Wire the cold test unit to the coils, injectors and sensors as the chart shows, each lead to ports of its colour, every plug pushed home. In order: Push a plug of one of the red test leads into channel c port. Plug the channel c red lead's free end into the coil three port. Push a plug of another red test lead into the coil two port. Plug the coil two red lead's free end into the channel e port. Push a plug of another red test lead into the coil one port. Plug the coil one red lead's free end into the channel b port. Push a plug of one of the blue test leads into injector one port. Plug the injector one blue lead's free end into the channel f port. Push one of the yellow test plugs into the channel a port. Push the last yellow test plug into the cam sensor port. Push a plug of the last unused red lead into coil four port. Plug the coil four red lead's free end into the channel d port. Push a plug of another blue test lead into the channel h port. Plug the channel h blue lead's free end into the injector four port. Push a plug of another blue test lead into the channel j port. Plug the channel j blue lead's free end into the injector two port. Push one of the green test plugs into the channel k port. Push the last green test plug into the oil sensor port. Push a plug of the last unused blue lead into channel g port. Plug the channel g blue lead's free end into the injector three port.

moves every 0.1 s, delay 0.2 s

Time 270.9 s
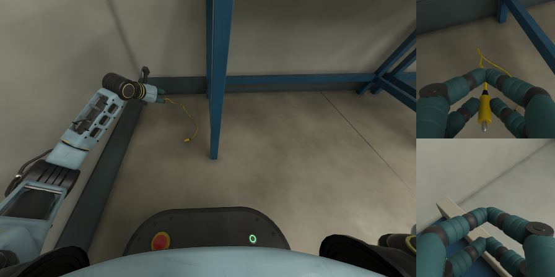C552 R538480323438439549571430501000t519496629i519506630m481505630r481495630e620564265 L443592391523566571595501469000t519505631i519494631m481487632r481511632e400582287 E498552

L502432491497497500500
L502432491498497500500e507465519
L503432490498497500500
L503432490498497501500
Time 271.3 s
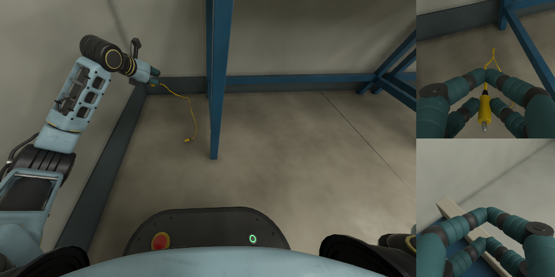C552 R538480323438439549571430501000t519496629i519506630m481505630r481495630e620564265 L444569388520569570596500472000t519505631i519494631m481487632r481511632e402573293 E498552

L502433490497496501500
L502433491497496501500
L502433490
L502434490498497501500
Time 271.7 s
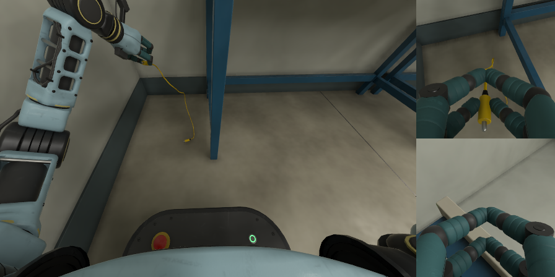C552 R538480323438439549571430501000t519496629i519506630m481505630r481495630e620564265 L445544384516571568597500477000t519505631i519494631m481487632r481511632e407559299 E498552

L502436491498497501500
L502442492498497501500
L502449492498497500500
L502457493
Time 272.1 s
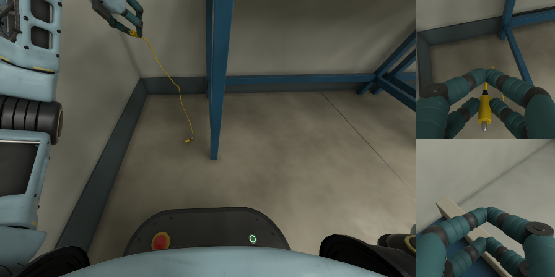C552 R538480323438438549571430501000t519496629i519506630m481505630r481495630e620564265 L445525382514573567598501480000t519505631i519494631m481487632r481511632e414543302 E498552

L501465494500498500500
L501475496
L500483497
L500490498500499500500
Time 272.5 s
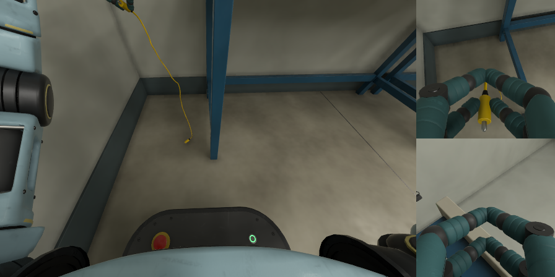C552 R538480323438438549571430501000t519496629i519506630m481505630r481495630e620564265 L446512380512574566598500482000t519505631i519494631m481487632r481511632e419532302 E498552

hold
hold
hold
hold
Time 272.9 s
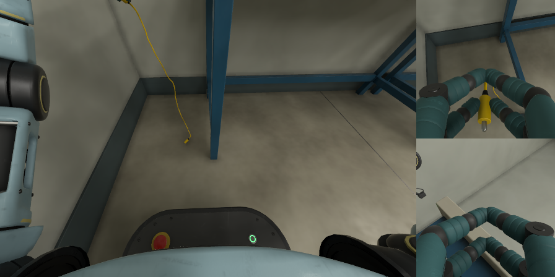C552 R538480323438439549571430501000t519496629i519506630m481505630r481495630e620564265 L446510380512574566598500483000t519505631i519494631m481487632r481511632e420530301 E498552

hold
hold
hold
hold
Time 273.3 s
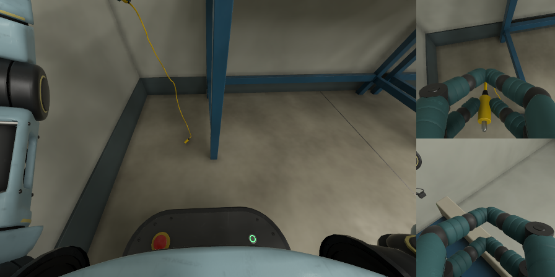C552 R538480323438439549571430501000t519496629i519506630m481505630r481495630e620564265 L446510380512574566598500483000t519505631i519494631m481487632r481511632e420530301 E498552

hold
hold
hold
hold
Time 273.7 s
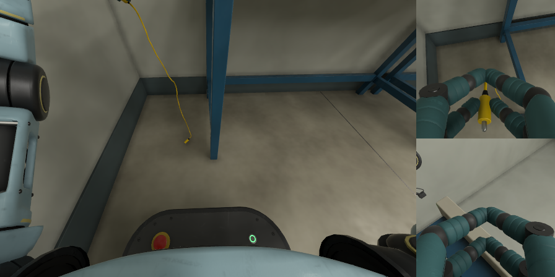C552 R538480323438439549571430501000t519496629i519506630m481505630r481495630e620564265 L446510380512574566598500483000t519505631i519494631m481487632r481511632e420530301 E498552

hold
hold
hold
hold
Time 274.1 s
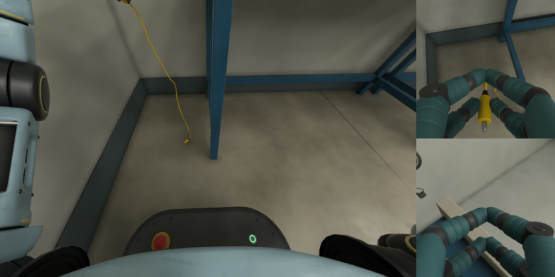C552 R538480323438439549571430501000t519496629i519506630m481505630r481495630e620564265 L446510380512574566598500483000t519505631i519494631m481487632r481511632e420530301 E498552

hold
hold
hold
hold
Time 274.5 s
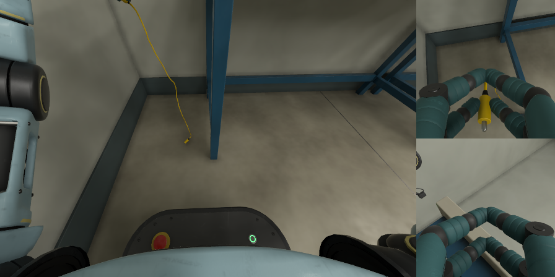C552 R538480323438439549571430501000t519496629i519506630m481505630r481495630e620564265 L446510380512574566598500483000t519505631i519494631m481487632r481511632e420530301 E498552

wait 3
L499499499
R500498499 L499498499e497497498
R500495499e500496501 L499495499e498494498
R500491499e500492501 L499491499e498490499
R499487499e500487501 L500487499e500487500
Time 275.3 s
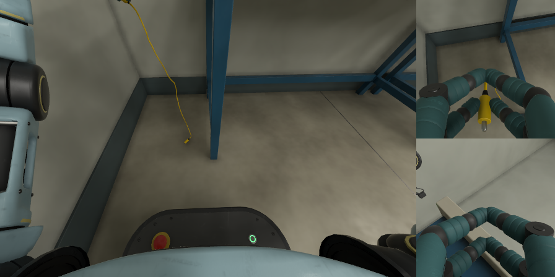C552 R538480323438439549571430501000t519496629i519506630m481505630r481495630e620564265 L446510380511574566598500483000t519505631i519494631m481487632r481511632e419529301 E498552

R499483500e500483500 L500482499e500483501
R499479500e500479500 L500479499e500479501
R500475499e500476501 L500475499e501475500
R500471499e500473502 L500472499e503472499
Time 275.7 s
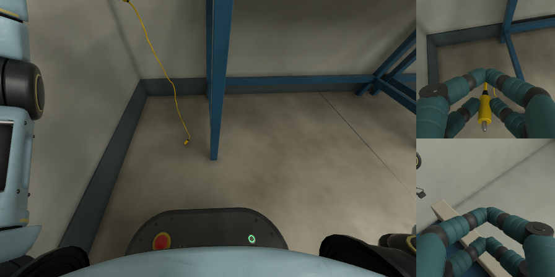C552 R538480323438439549571430501000t519496629i519506630m481505630r481495630e620562265 L446510380512574566598500483000t519505631i519494631m481487632r481511632e419528301 E498552

R500471499e500472502 L500471499e504472499
R500473499e500474501 L500473499e503474500
R499476499e500476500 L499475499e501476500
R499477499e500478500 L499477500e500478501
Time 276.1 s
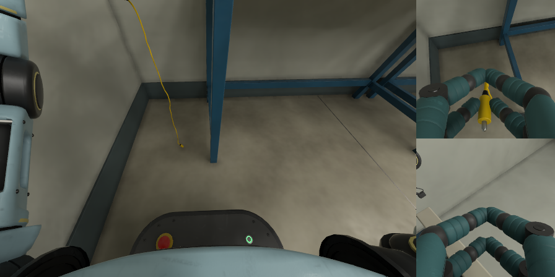C552 R538478323438439549571430501000t519496629i519506630m481505630r481495630e620561265 L446508380512574566598500483000t519505631i519494631m481487632r481511632e420527301 E498552

R499475499e499476501 L499475500e500476501
R500472499e500474501 L499473499e500473500
R500475499e500476500 L500474499e500475500
R500475499e500475500 L500474499e500475500
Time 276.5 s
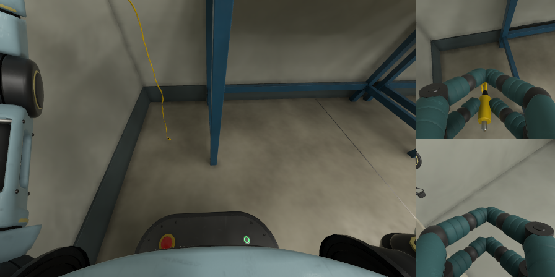C552 R538478323438439549571430501000t519496629i519506630m481505630r481495630e620561265 L446509380512574566598500483000t519505631i519494631m481487632r481511632e420527301 E498552

R499476499e500476500 L500475499e500476501
R499473499e500474501 L499474499e500474500
R499475499e500476501 L499476499e500476500
R500476499e500477501 L499476499e501476500
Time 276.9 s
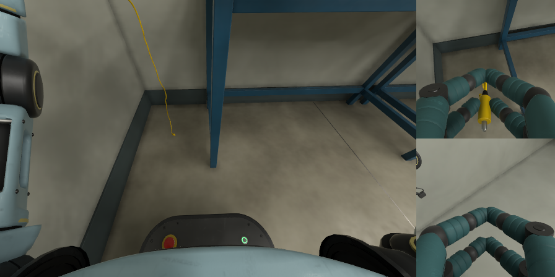C552 R538478323438439549571430501000t519496629i519506630m481505630r481495630e620562265 L446509380512574566598500483000t519505631i519494631m481487632r481511632e420528301 E498552

R500478499e500479500 L500477499e501478501
R500476499e500477500 L500476499e500477501
R499474499e500475501 L500474499e500475501
R499473499e500474501 L499473499e500474500
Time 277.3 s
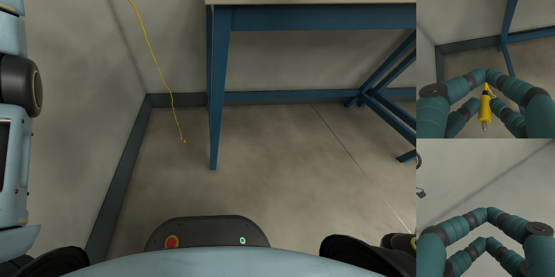C552 R538478323438439549571430501000t519496629i519506630m481505630r481495630e620561265 L446508380512574566598500483000t519505631i519494631m481487632r481511632e420527300 E498552

R499473499e500474501 L499473499e501473500
R500475499e500476500 L499475499e500476500
R500476499e500476500 L500475499e500476500
R500475499e500476500 L500475499e500476500
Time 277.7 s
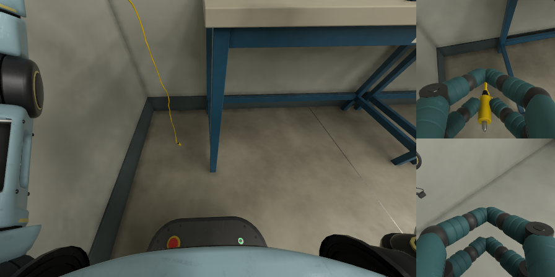C552 R538478323438439549571430501000t519496629i519506630m481505630r481495630e620561265 L446508380512574566598500483000t519505631i519494631m481487632r481511632e420527300 E498552

R499475499e500475501 L500474499e500475500
R499474499e500475501 L499474499e500475500
R499474498e500475501 L499474499e500475500
R500474498e500475500 L499475499e500475500
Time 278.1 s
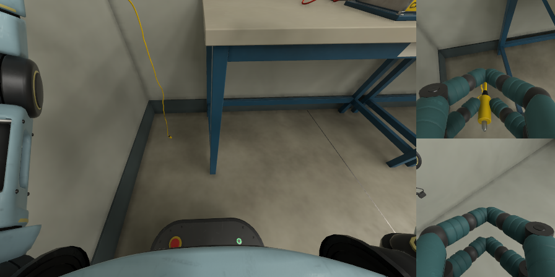C552 R538478323438439549571430501000t519496629i519506630m481505630r481495630e620562265 L446508380512574566598500483000t519505631i519494631m481487632r481511632e420528300 E498552

R500475498e500476500 L499475499e501476500
R500477499e500478500 L499477499e500477501
R499475499e499476501 L500475499e501476501
R499474499e499474501 L500473499e501474501
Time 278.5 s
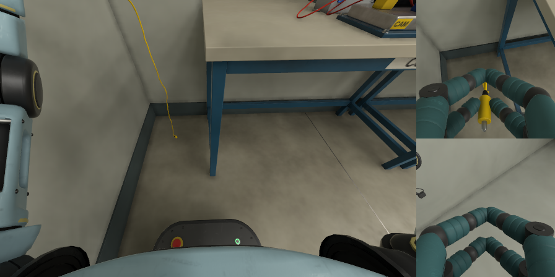C552 R538478323438439549571430501000t519496629i519506630m481505630r481495630e620561265 L446508380512574566598500483000t519505631i519494631m481487632r481511632e420527300 E498552

R499472499e500473501 L500472499e501473500
R500474499e500475500 L500474498e500474500
R500474499e500475501 L499474499e500475500
R500475499e500475500 L499474499e500475500
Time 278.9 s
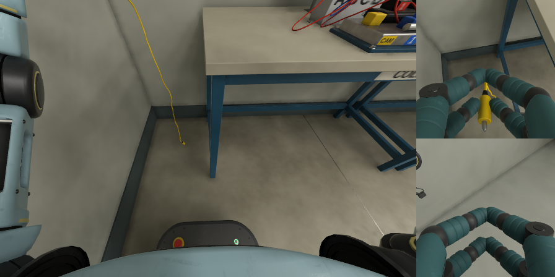C552 R538478323438439549571430501000t519496629i519506630m481505630r481495630e620561265 L446509380512574566598500483000t519505631i519494631m481487632r481511632e420527300 E498552

R499473499e500474501 L499473499e501474500
R499474499e500475501 L500474499e500475500
R499473499e500474501 L499473499e500474500
R500473498e500474500 L499473499e500474500
